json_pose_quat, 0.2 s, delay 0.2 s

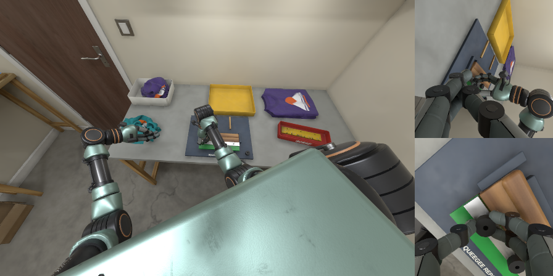R 502 -192 859, 0 -1 -100, 50 -87 1, 14, tips 0 -16 144, 12 15 145, -12 15 145. L 572 37 1008, 18 -85 -50, 10 -49 87, 0, tips 0 -28 139, 12 -24 156, -12 -19 153. Base. Camera 116 -28 1554, 48 -23 -85, -42 -91 0
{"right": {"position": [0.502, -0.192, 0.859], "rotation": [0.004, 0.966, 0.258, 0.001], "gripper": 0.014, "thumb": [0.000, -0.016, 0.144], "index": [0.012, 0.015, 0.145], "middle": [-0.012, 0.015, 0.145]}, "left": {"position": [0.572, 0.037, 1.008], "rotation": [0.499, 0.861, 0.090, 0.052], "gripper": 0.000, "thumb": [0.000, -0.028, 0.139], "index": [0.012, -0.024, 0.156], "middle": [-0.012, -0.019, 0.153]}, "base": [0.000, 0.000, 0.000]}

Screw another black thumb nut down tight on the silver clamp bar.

{"right": {"position": [0.503, -0.192, 0.857], "rotation": [0.000, 0.978, -0.208, -0.001], "gripper": 0.000, "thumb": [0.000, 0.016, 0.124], "index": [0.012, -0.011, 0.132], "middle": [-0.012, -0.012, 0.130]}, "left": {"position": [0.573, 0.037, 1.008], "thumb": [0.000, -0.034, 0.135], "index": [0.012, -0.018, 0.154], "middle": [-0.012, -0.015, 0.152]}}
